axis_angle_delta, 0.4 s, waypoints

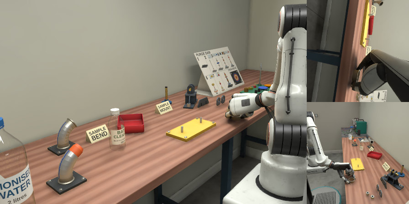R 432 -413 16, 48 -64 -60, 80 60 0, 24, tips 20 35 176, 21 98 178, 9 62 100, -14 57 89, -30 56 81. Base. Camera -172 864 525, 65 -70 -29, -74 -67 -4

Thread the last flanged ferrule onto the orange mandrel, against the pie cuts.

position: 1.0 4.0 4.1; rotation: 0.93 0.33 0.14 4.9; gripper: 0.9; thumb: 0.2 1.1 -0.2; index: 0.1 -1.3 -0.2; middle: 0.0 0.0 -0.7; ring: -0.1 0.1 -0.7; little: 0.0 0.2 -0.6
base: 0.0 0.0 0.0
